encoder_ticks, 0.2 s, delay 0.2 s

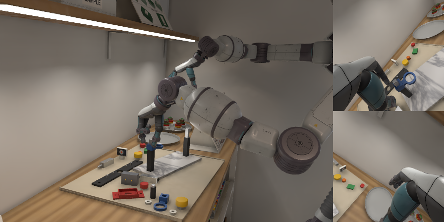R joints 99 41 -86 102 55 -75 65, 772 -107 1129, 0 0 -100, 100 0 0, 119, tips 21 -14 152, 30 130 154, 6 130 155. L joints 45 37 -17 90 49 -74 -12, 780 350 975, 4 4 -100, -90 43 -2, 22, tips 22 -29 153, 22 -88 155, 9 -54 87. Torso joints 544. Base. Camera 376 1467 1327, 28 -94 -19, -95 -30 5
3172,2510,1071,3204,2671,1196,2784,119,21,-14,152,30,130,154,6,130,155,2565,2473,1854,3076,2601,1205,1916,22,22,-29,153,22,-88,155,9,-54,87,544,0,0,2048

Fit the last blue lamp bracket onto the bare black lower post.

3172,2510,1071,3205,2671,1196,2785,119,21,-14,152,30,130,154,6,130,155,2562,2528,1858,3002,2741,1255,1618,21,21,-29,153,22,-87,155,9,-54,92,544,0,0,2048
